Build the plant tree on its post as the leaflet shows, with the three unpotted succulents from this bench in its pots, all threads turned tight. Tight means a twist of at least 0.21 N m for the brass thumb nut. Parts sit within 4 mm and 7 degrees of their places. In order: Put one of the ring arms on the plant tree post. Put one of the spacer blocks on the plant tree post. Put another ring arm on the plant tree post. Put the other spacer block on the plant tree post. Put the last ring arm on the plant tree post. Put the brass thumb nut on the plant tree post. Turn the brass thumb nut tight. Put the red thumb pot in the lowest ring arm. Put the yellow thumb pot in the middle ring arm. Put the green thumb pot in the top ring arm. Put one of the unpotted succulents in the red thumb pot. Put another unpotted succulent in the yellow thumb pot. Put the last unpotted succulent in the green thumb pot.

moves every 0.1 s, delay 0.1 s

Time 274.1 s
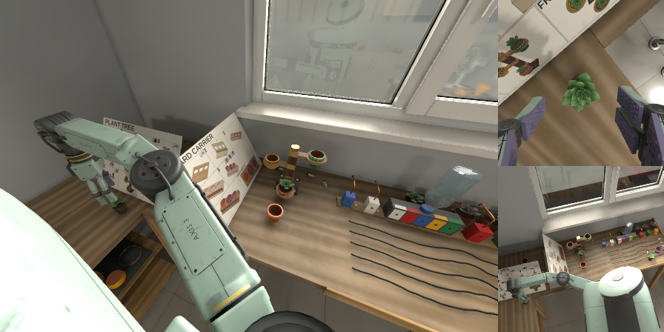C539 R376616349501600500547500412080e457564310

hold
hold
R501506500
R501511500
R501519500
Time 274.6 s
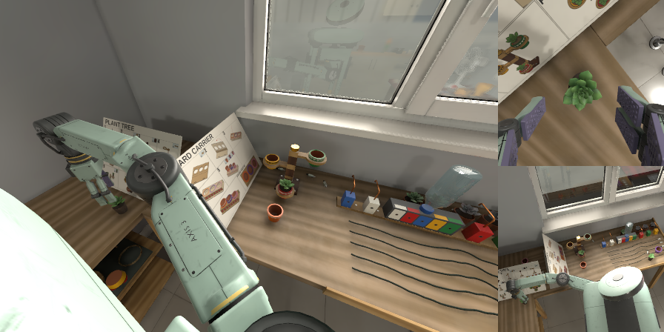C539 R375617349501600500548500412080e456565310

R500523500
R500523500
R500519499
R500513500
R500508500
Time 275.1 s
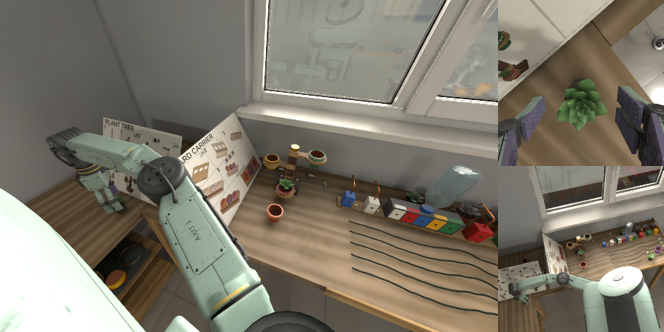C540 R376628349501600500547500412080e458569312

hold
hold
hold
R500500500500500500460
R500500500500500500460
R500500500500500500460
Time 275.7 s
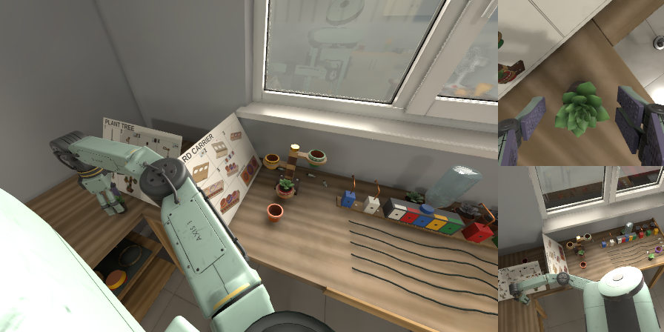C539 R376630349501600500547500412080e458570312

R500500500500500500462
hold
hold
hold
hold
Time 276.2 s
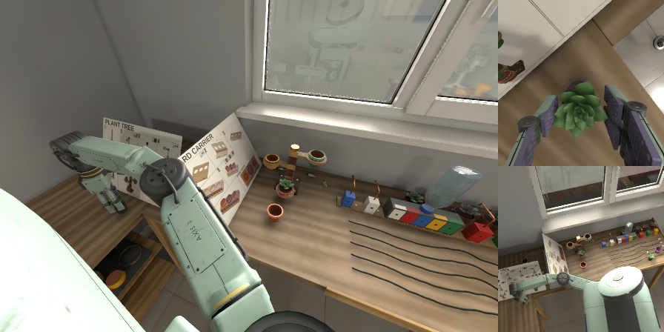C539 R376630349501600500547500412052e458570313

hold
hold
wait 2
R500496500
R501491501
R504483501500501501500
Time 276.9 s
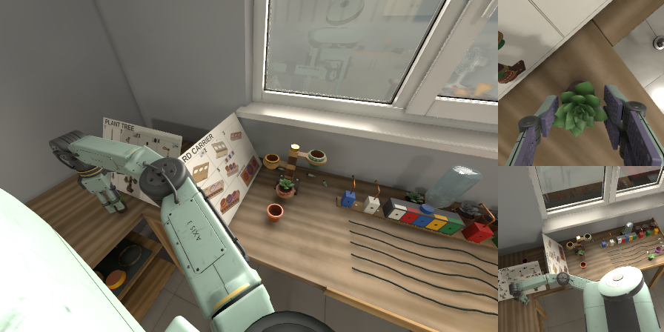C540 R376628349501600500547500412052e458569312

R509476503499502501500
R518468506499504502500
R525464507498505503500
R533461510498507504500
R537461511497508505500
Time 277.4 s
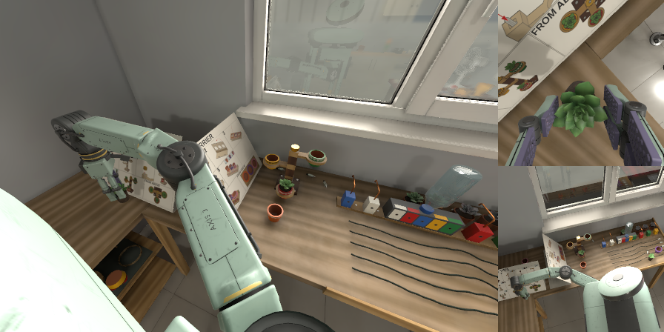C540 R384614352496600499542501409052e467562317

R539461512497509505500
R539461511497509505500
R539460511498509505500
R540460512498509505500
R540460512498509505500
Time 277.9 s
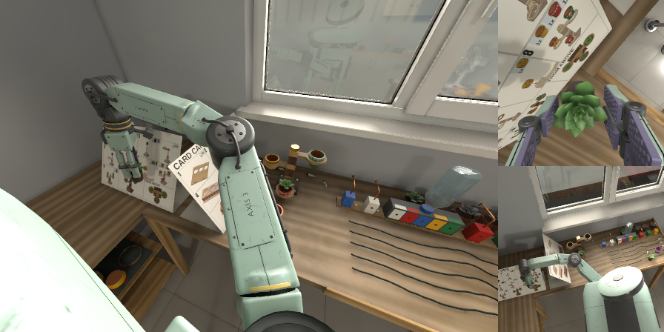C539 R405593358486599497526501403052e492551323

R539461512498508505500
R540462512499507505500
R541465512499506504500
R543467511499505503500
R545469511499504502500
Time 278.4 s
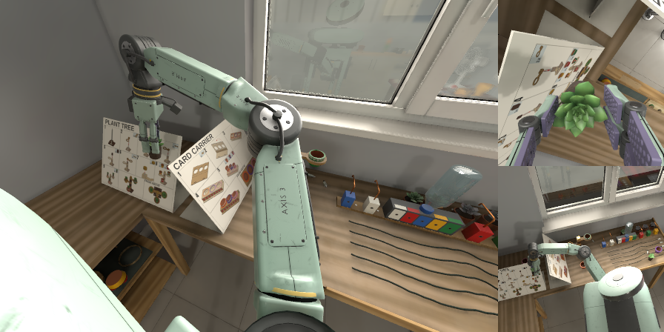C539 R426573365477597497513500401052e512542321

R547470511500502502500e528493493
R548471511500501501500e525494493
R548472511500502501500
R547474511499502501500
R547483511
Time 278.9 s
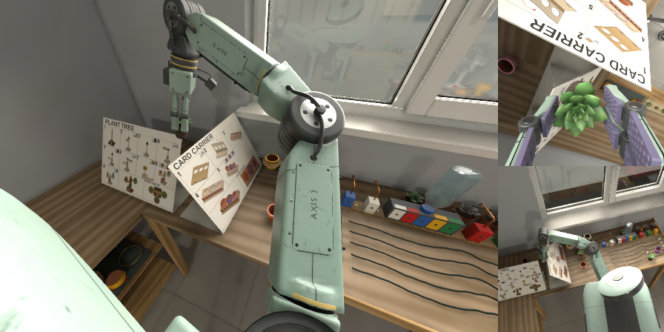C539 R451557370473596498509500400052e527538317

R547494512500501498500
R546508514500502496500
R546519515500502495500
R546527515500502494500
R545530515501502494500
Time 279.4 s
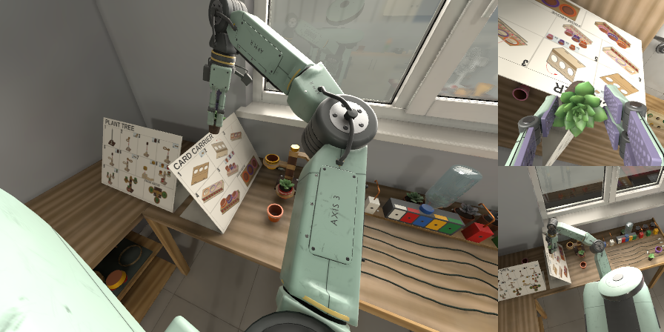C539 R477559378478598499506500400052e538538314

R545531515501502494500
R545531515500501494500
R546531515500501493500
R545530515500502493500
R544530515500502494500
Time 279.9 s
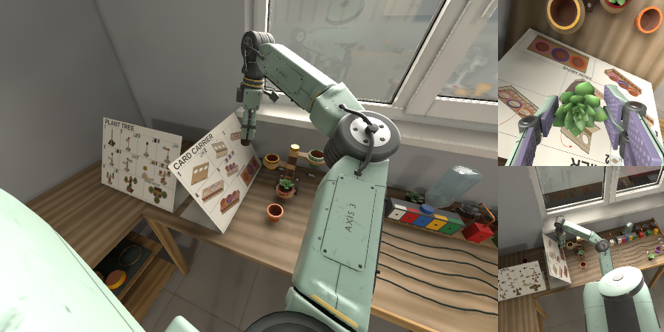C540 R501576386489599499503500400052e549544313

R545531515500502494500
R541528514501502494500
R535523512501501495500
R524515507500501496500
R515509505
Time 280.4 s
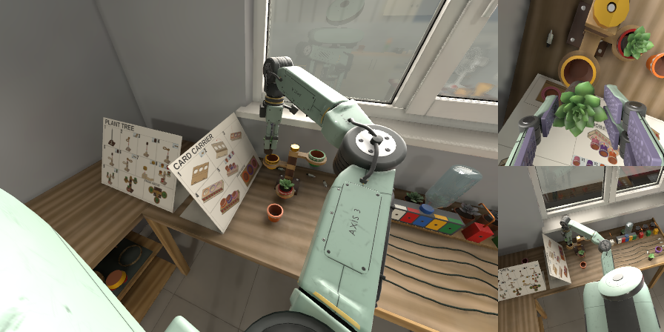C539 R522590393499600500500500400052e555550312

R507504502
hold
R500500500
hold
hold
R500502499
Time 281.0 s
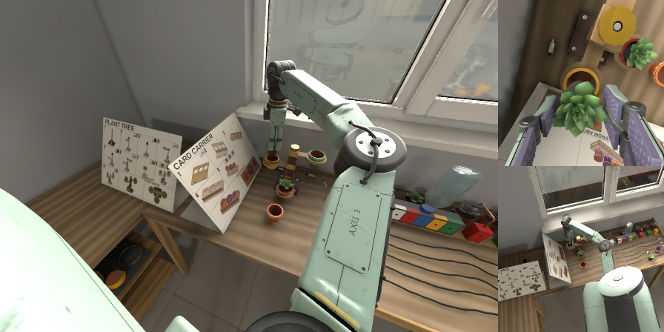C539 R525592394500600500499500400052e556551312

R500506499
R501510498
R501514498
R500516498
R500516499
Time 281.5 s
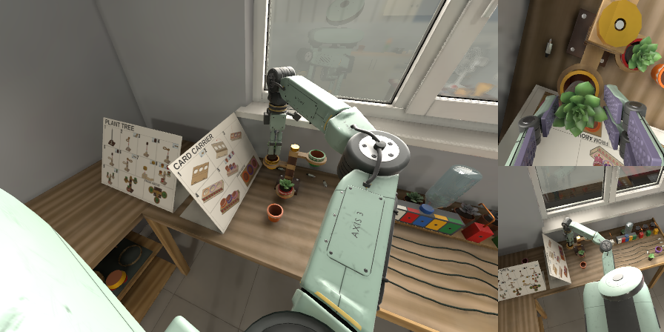C539 R525597394500600500499500400052e558553312

R500516500
R500516500
R500514500
R500510500
R500507500e503507500
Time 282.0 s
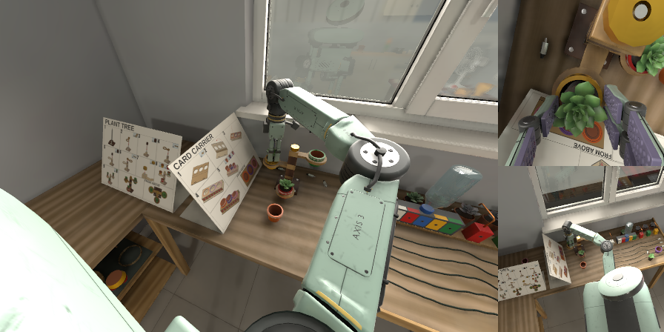C540 R525605393500600500499500400052e560557311

R500505500
hold
hold
R500500500500500500517
hold
hold
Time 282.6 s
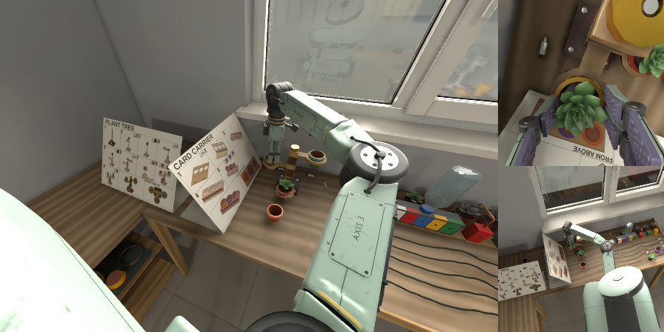C539 R525607394500600500499500400052e561559312

hold
hold
hold
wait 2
R500497500
R500492500
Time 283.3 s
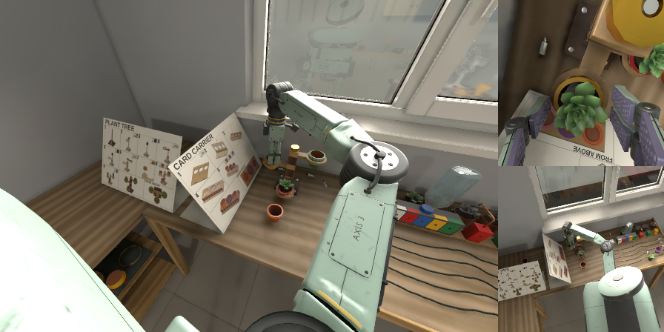C539 R525607394500600500499500400069e561559312

R501483500
R502475500500499500500
R506467501500498500500
R510460501500497500511
R517460498500496501500
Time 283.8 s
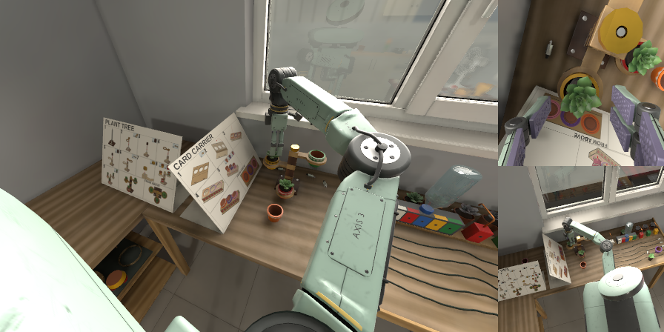C540 R527594394500600500501500400069e559554311

R522464493500496501500
R528475483500497501500
R531487474500498500500
R534496466
R537502461
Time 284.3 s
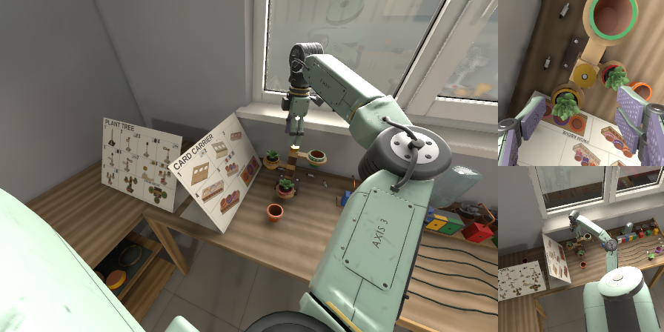C539 R540581385499600500507500400080e564547304

R538505459
R538506458499499500500
R536505459e529506459
R537505459e527508457
R537505459499500500500e523506458
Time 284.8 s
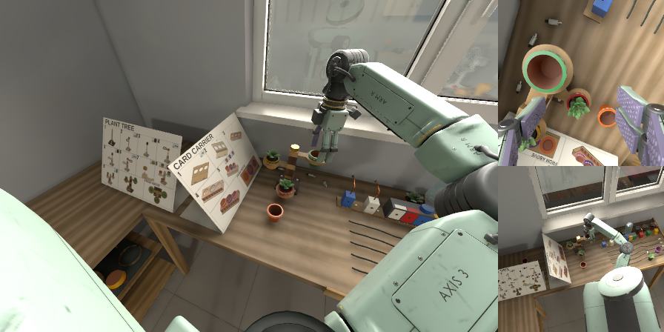C539 R560582364499600501508501400080e583547282

R538505458e520505457
R538505458499500499500e517506456
R537505459e515509457
R537506460e512508458
R537505459e509508458
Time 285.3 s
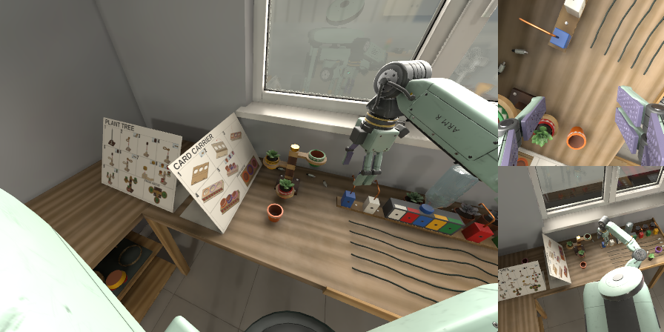C539 R580585342501600501508501400080e594551259

R537505458499499500500e504500455
R537505459e499494454
R536504460500500499500
R538505458
R538505459
